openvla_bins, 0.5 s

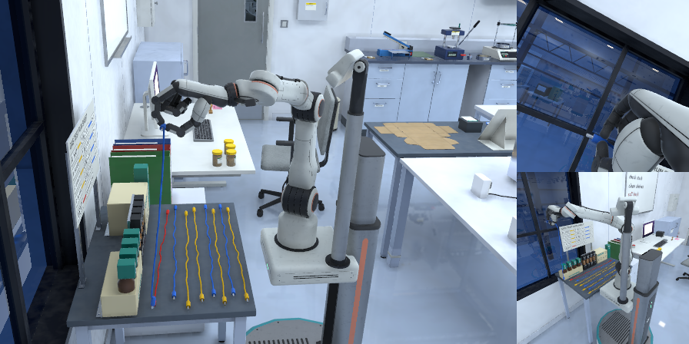R -254 -116 1346, -67 74 5, -73 -64 -24, 0, tips 24 53 154, 26 79 157, 9 65 88, -14 62 79, -32 60 72. Base. Camera 1109, 4 -92 -40

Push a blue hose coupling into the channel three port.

168 115 179 128 128 128 0 128 128 128 128 128 128 128 128 128 128 128 128 128 128 128 128 128 128
